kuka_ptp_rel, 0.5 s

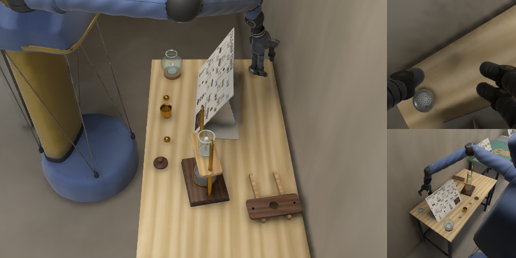R joints 97 7 -118 79 -54 -4 -85, 920 112 152, 30 10 -95, -33 -92 -20, 71, tips 0 -47 177, 15 46 178, -15 46 178. Torso joints 732. Base. Camera 926 -1400 1421, -14 64 -75, 97 22 1

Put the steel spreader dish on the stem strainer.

PTP_REL {A1 -5.57, A2 -14.24, A3 -0.95, A4 -19.28, A5 -8.59, A6 15.69, A7 -4.52}
GRIP(73.9)
